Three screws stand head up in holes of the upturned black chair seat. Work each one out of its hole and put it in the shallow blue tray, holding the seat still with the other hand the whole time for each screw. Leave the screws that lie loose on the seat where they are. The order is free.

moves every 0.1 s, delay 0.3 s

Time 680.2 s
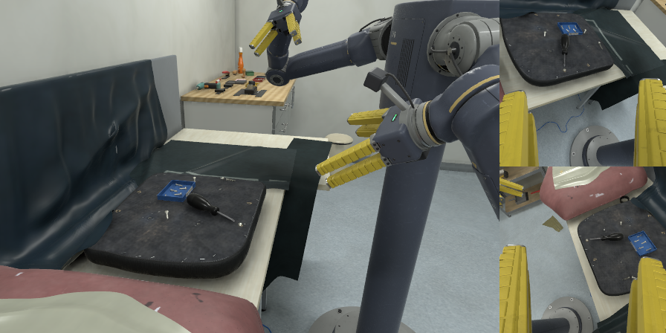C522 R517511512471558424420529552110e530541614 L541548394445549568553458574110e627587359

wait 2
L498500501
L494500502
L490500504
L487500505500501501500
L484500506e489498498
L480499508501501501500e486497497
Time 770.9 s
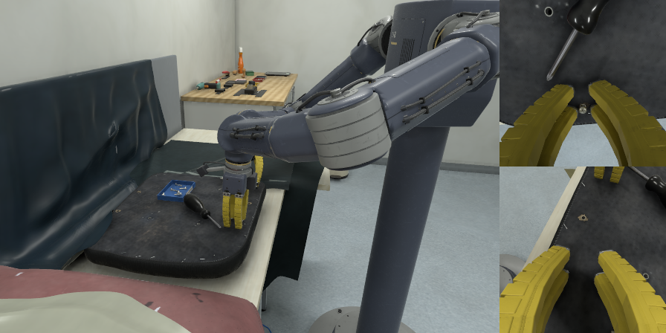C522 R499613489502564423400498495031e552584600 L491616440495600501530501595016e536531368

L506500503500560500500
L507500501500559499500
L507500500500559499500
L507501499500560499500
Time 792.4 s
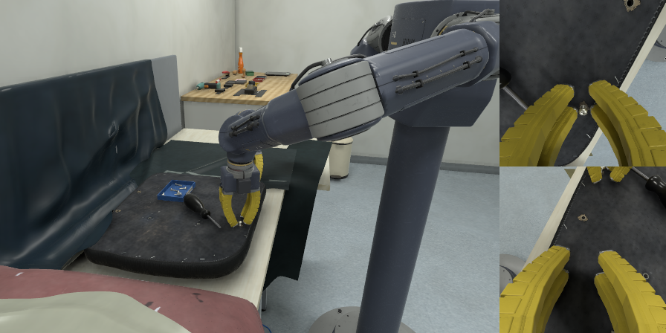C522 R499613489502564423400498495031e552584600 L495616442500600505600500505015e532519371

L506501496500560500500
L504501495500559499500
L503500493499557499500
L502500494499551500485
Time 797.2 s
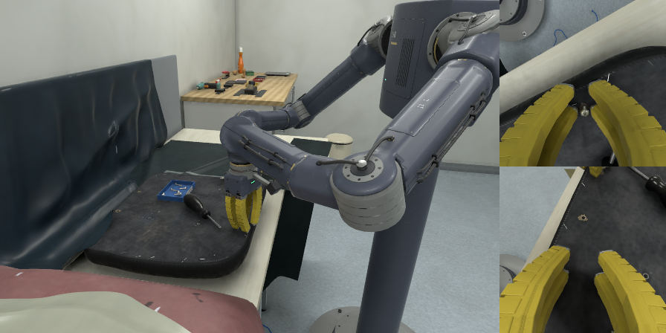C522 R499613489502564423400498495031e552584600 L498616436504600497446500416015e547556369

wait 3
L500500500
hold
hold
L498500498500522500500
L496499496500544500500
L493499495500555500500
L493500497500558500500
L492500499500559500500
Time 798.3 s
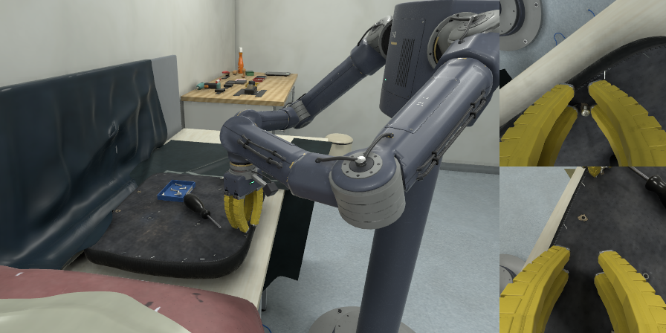C522 R499613489502564423400498495031e552584600 L498616436503600496429500430015e547555369

L492499500500559500500
L492500501500560500500
L493500503500560500500
L494500505500560500500
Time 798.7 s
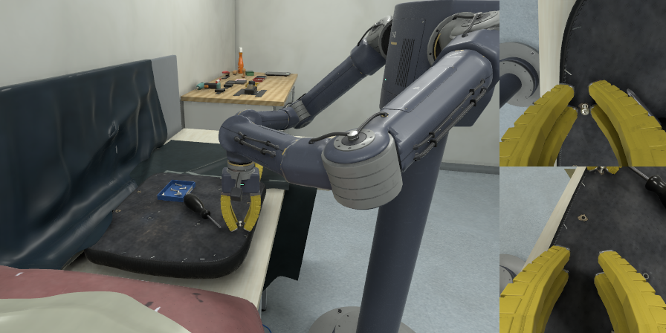C522 R499613489502564423400498495031e552584600 L494616435499600495402500519015e542543367

L495500506500559500500
L497500507500559499500
L498500508500560499500
L499499508501560500500e492480502
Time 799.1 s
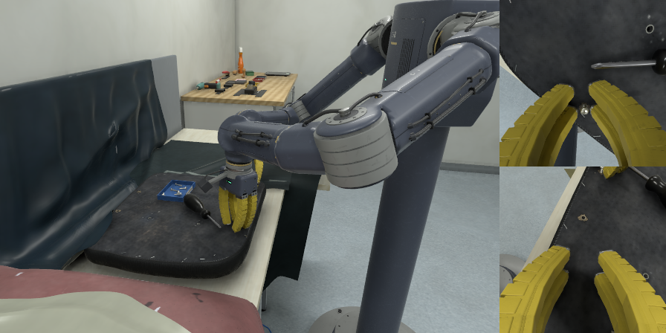C522 R499613489502564423400498495031e552584600 L492616436495600497444500583015e539537367

L501499507501559500500
L503500506500559500500
L505501506500560500500
L506500505500560500500
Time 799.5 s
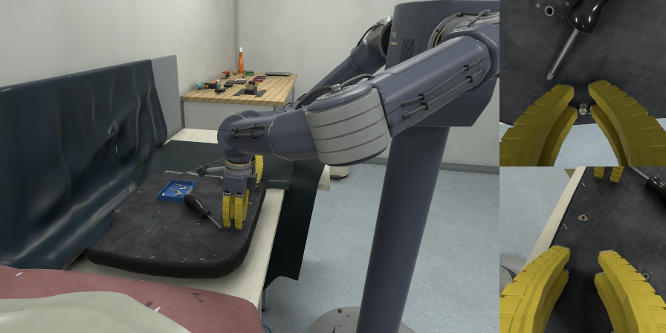C522 R499613489502564423400498495031e552584600 L491616440495600501529500596015e536530368

L506500503500559499500
L507500502500560499500
L507500500500560499500
L507500498500560500500
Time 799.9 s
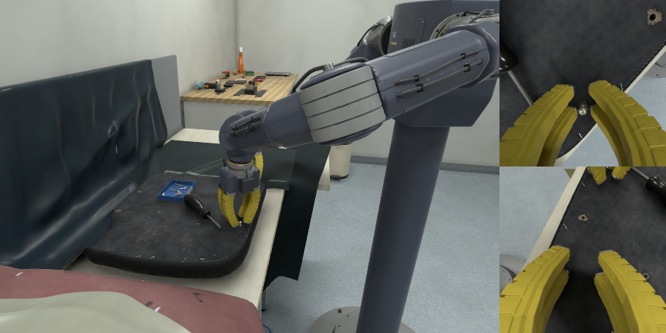C522 R499613489502564423400498495031e552584600 L494616442498600505596500527015e532521370

L506500497500559500500
L506500495500560499500
L505500494500559499500
L503500493500556499500
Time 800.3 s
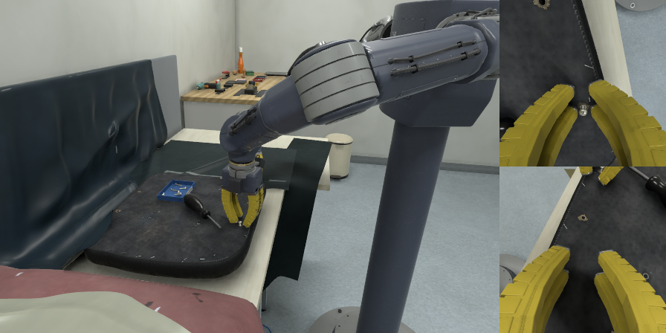C522 R499613489502564423400498495031e552584600 L497616442502600504587501451015e530516372

L501500494500551500485
L500500496500535500500
L500500498500518500500
hold
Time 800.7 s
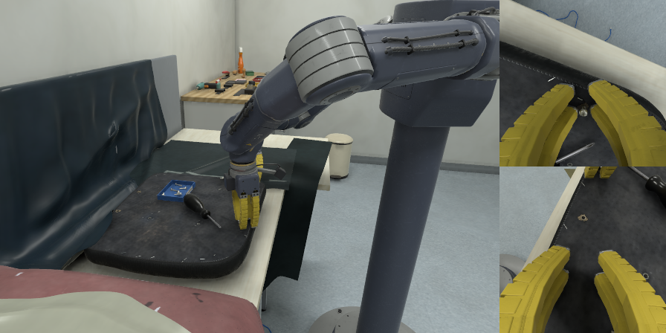C522 R499613489502564423400498495031e552584600 L499616439505600501512500401015e527507375

hold
hold
L500501500
hold
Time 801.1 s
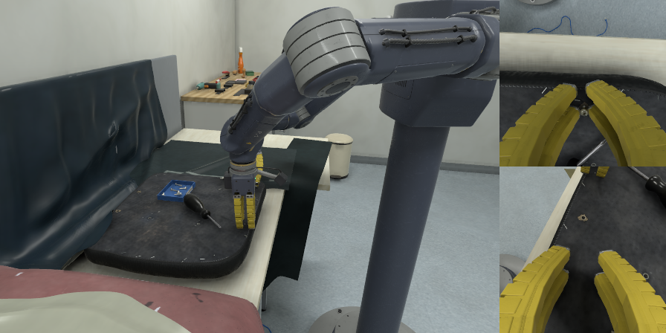C522 R499613489502564423400498495031e552584600 L499616438505600500496500400009e527506376

hold
hold
L500503503500479499500
L499504506500457499500
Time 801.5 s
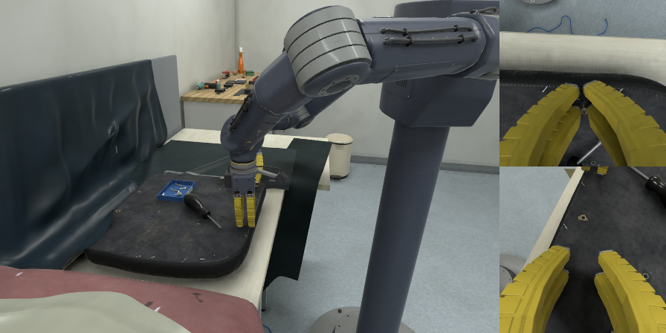C522 R499613489502564423400498495031e552584600 L499615438505600500496500400004e527506376

L497504507500446500500
L496504506500442500500e504516494
L495504505501441500500
L494504504501440500500
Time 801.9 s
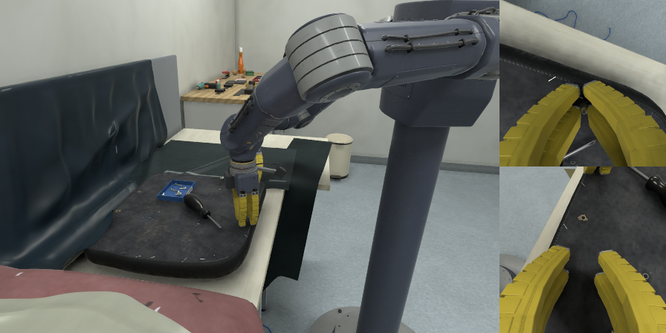C522 R499613489502564423400498495031e552584600 L498615440504600501536500407003e528508375

L493504502501440500500
L493504501501440500500
L493504499501440500500
L493504497501440500500
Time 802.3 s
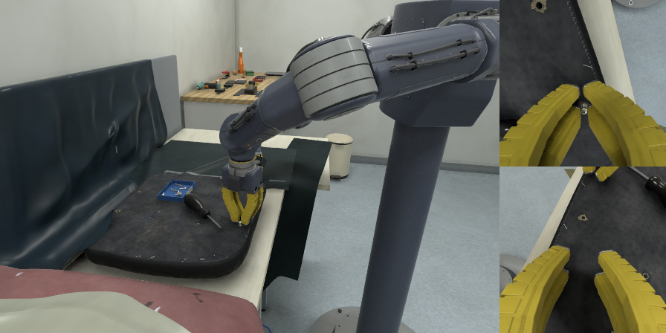C522 R499613489502564423400498495031e552584600 L496615442501600504594500467003e530514373

L494504495500440500500
L496505494500440500500
L497507493500440500500
L498507492501440500500
